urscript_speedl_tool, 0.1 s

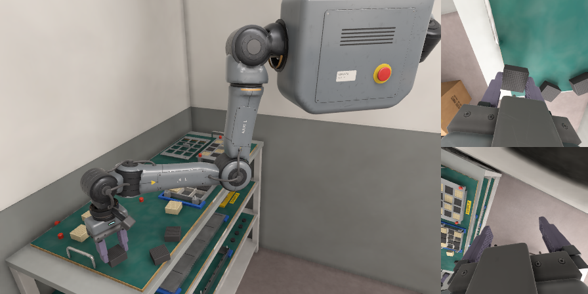R 389 257 1376, 0 100 0, 98 0 18, 94. L -303 574 599, -1 100 0, 70 1 72, 46. Base. Camera 656, -1 41 91, 100 3 0

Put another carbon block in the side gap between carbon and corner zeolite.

speedl(in_tool([0.000, 0.000, 0.000, 0.00, 0.00, 0.00]), a=5) # right
rq_move(0) # right
speedl(in_tool([0.117, 0.160, -0.031, 0.04, 0.00, 0.52]), a=5) # left
rq_move(145) # left
set_base([0.000, 0.000, 0.00])
